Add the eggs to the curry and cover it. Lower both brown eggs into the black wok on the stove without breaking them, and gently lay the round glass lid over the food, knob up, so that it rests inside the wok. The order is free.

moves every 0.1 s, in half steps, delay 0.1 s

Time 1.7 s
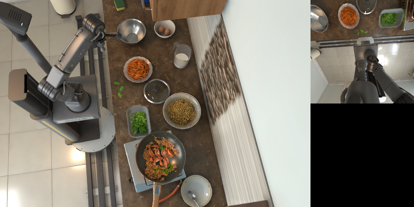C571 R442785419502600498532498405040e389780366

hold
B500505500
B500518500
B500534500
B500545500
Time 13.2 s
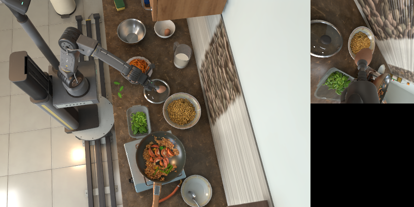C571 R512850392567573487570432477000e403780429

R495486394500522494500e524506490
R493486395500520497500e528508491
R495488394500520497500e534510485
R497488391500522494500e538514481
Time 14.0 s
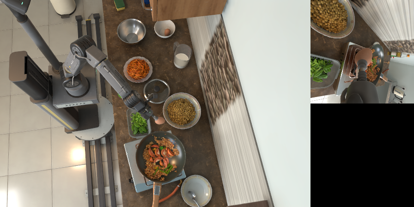C571 R510845345563570467555429457000e418785421

R500494394500518497500
R502498392501516499500
R502500392501514499500
R502502392501514499500
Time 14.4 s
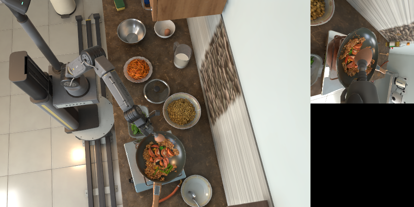C571 R510844321559569459548429449000e429792413

R502502395501514499500
R503504400501514499500
R500502408501512499500
R499502432500508500500
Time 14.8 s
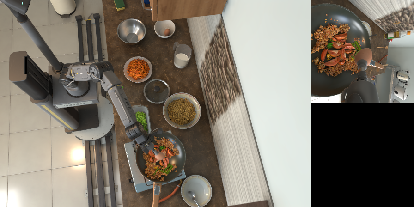C571 R511845298555570454542429443000e439803398

R501500456499506499500
R501498479
R498500490500502500500
hold
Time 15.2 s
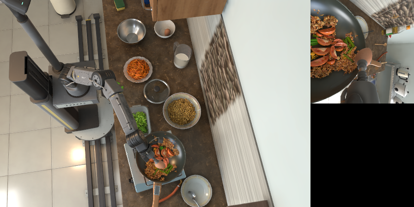C571 R511845290554569452540429442000e441809389

hold
hold
R500516503
R500536506501500501500
R499556507503500503500e511510508
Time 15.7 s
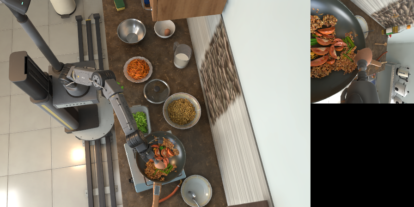C571 R511846290554570452540429442000e441809389

R497570509503500503500
R497580509
R496578507501500501500
R496568504
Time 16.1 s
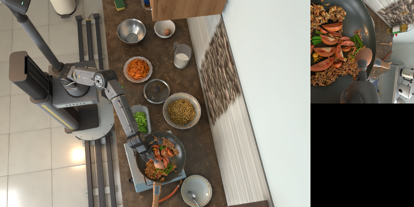C571 R511861291552571453541431441000e443811390

R499554501501500501500
R500538500
R501524501
R499516501
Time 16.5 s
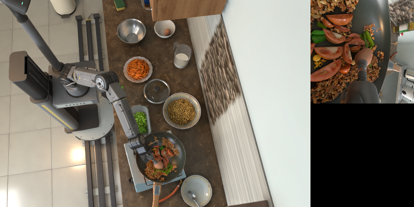C571 R510873292552572454541432440000e445814389

R500514500
R500510500
hold
hold
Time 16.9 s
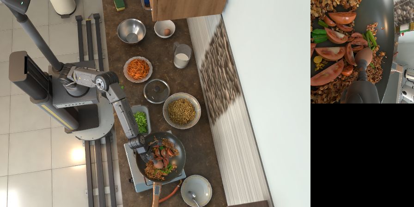C571 R510875292552571453541431440000e445814389

hold
hold
R500506497
hold
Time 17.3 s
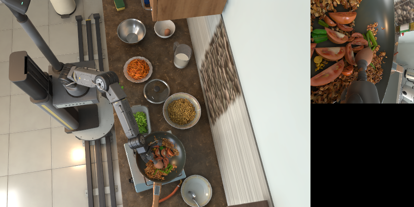C571 R510876292552572454541431440000e445814389

hold
hold
hold
hold
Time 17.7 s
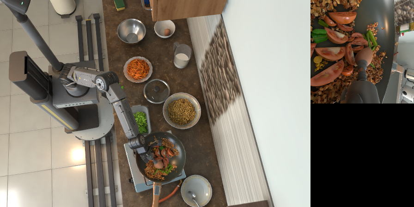C571 R510876292552572454541431440000e445814388

R499504499501500501530
R499502499
hold
hold
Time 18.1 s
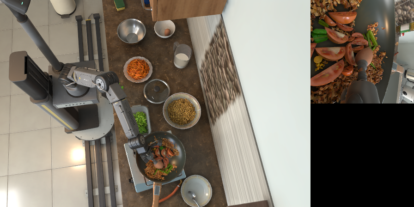C571 R510876292552572454542431440000e444814388

hold
hold
hold
hold
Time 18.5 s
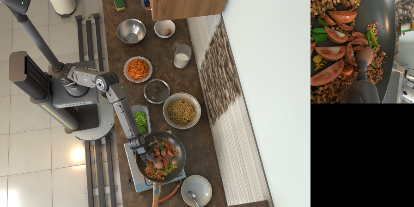C571 R510876292552572454542432440040e445814388

hold
hold
hold
hold
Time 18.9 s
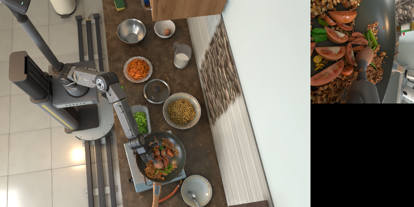C571 R510876292552572454542432440040e445814388

hold
hold
hold
hold
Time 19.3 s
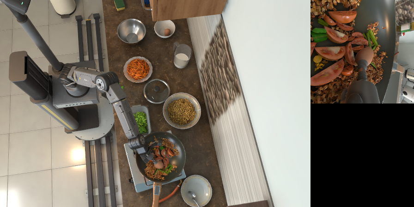C571 R510876292552572454542432440040e445814388

hold
hold
hold
hold
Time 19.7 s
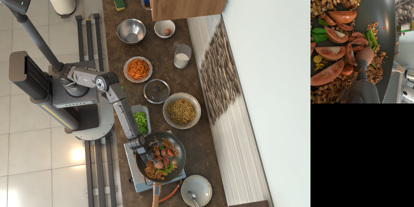C571 R510876292552572454542432440040e445814388

hold
hold
hold
R494482506
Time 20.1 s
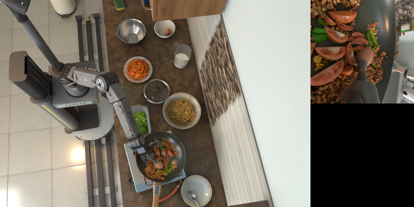C571 R510876292552572454542432440040e445814388

R487464513
R482448519
R482440524
R485434538499498499500e479458544
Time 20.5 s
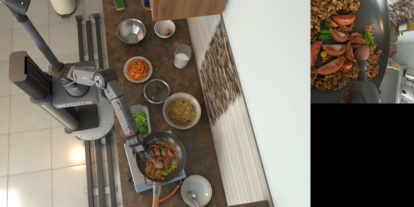C571 R508869295552572454542432440040e442810392

R491430555497498497500
R498434574497496497500
R502442586497492497500
R504456596497488497500
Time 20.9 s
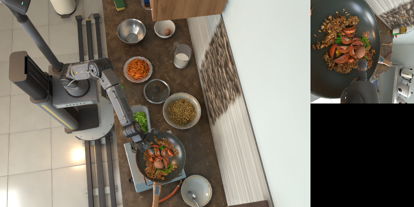C571 R506854306554570454541430442040e436799403

R503472603497486497500
R501488607497482500500
R501498607499480501500
R503506609499480501500
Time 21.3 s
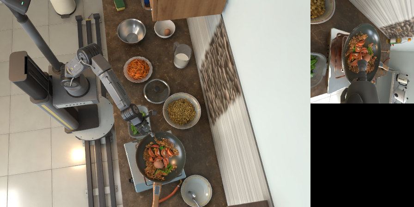C571 R506847329560568458546428449040e424788415

R503508609499480501500
R506508609500480503500
R508508609500480503500
R510508607499480501500e465488524
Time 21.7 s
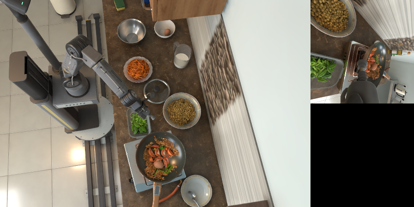C571 R507849353565568467554428457040e412782421

R513506607499480501500
R515508607499480501500
R517508606499480501500
R515506607499480501500
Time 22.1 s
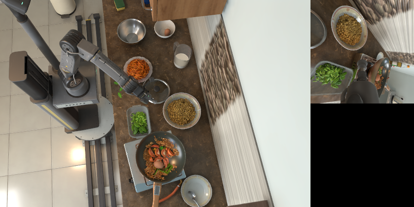C571 R509850377569569477561428467040e405780426

R514506609499480501500
R511508609500480500500
R510508607499480499500
R506506609497480500500
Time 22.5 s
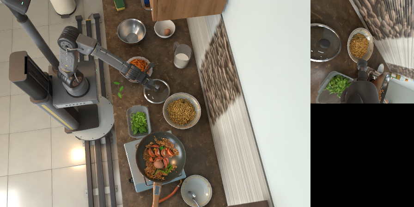C571 R512852401571569487565428477040e402780430

R501506610499482501500
R497506609499482501500
R493506608499482501500
R489508609500480500500
